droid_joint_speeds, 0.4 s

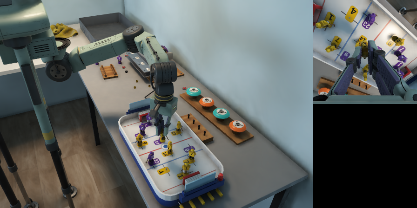R joints 15 108 88 87 -109 -93 -138, 499 -478 935, 0 1 -100, -58 81 1, 12. Torso joints 620. Base. Camera 145 -1158 1608, 35 73 -59, 90 -43 0

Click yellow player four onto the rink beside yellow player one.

[0.45, -0.17, 0.21, -0.44, 0.14, 0.10, 0.03, 1.00, 0.001, 0.000, 0.000, 0.000]
